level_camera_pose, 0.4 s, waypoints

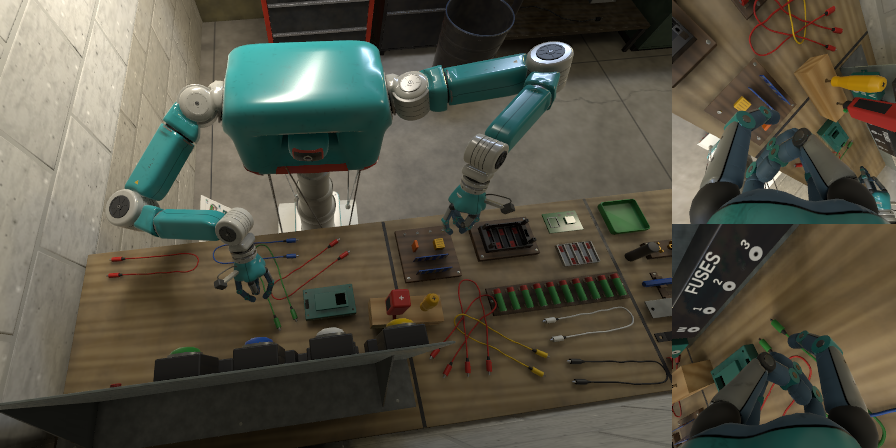R -192 901 206, 16 80 -58, -18 60 78, 0, tips 0 22 81, 15 0 123, 0 -7 99, -15 0 123. L 314 797 351, -6 89 -45, 22 -42 -88, 0, tips 0 -22 80, 15 0 123, 0 8 97, -15 0 123. Base. Camera 1860, 1 91 42, 100 -1 0
R452725301516580442482560578000t500500500i500500500m500500500r500500500 L578699338494589455522458412000t500500500i500500500m500500500r500500500 B500500500

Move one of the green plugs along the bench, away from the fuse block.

R460739297515580442479560577000t500501505m500491490r501500500 Lt500499505m500509490
